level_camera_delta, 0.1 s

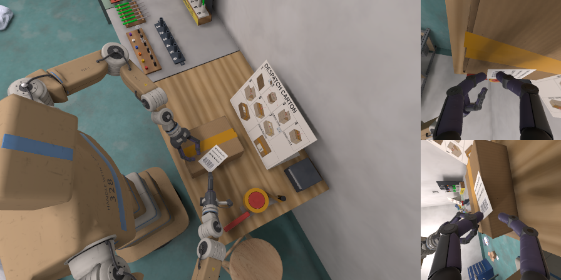R 40 1010 205, 1 47 88, -1 88 -47, 26, tips 0 -21 146, 0 21 147. L -25 1001 304, 53 73 -43, 63 0 77, 17, tips 0 17 146, 0 -16 147. Base. Camera 1133, 4 94 35, 100 -4 0

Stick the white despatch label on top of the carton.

R500508512500500500501t500500500i500500500 L497508497500500501501t500500500i500501500 B500500500
